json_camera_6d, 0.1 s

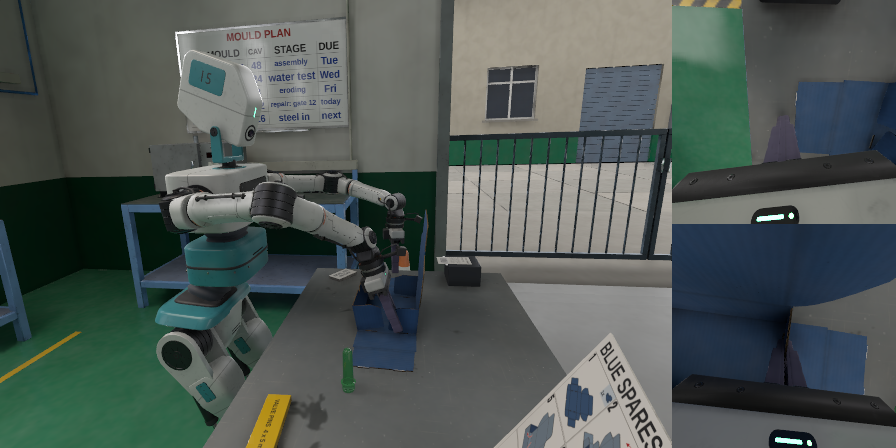R 167 278 1041, 38 91 14, -21 24 -95, 2. L 224 172 1451, 3 98 22, 0 22 -98, 0. Base. Camera 544, -4 -97 -23
{"right": {"position": [0.167, 0.278, 1.041], "rotation": [0.900, -0.332, -0.283, -0.210, 0.238, -0.948], "gripper": 0.002}, "left": {"position": [0.224, 0.172, 1.451], "rotation": [0.999, -0.031, -0.009, -0.002, 0.215, -0.977], "gripper": 0.000}, "base": [0.000, 0.000, 0.000]}

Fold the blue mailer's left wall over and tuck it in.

{"right": {"position": [0.165, 0.290, 1.043], "rotation": [0.912, -0.304, -0.276, -0.207, 0.240, -0.948], "gripper": 0.000}, "left": {"position": [0.224, 0.180, 1.451], "rotation": [1.000, -0.030, -0.009, -0.002, 0.216, -0.976], "gripper": 0.000}, "base": [0.000, 0.000, 0.000]}
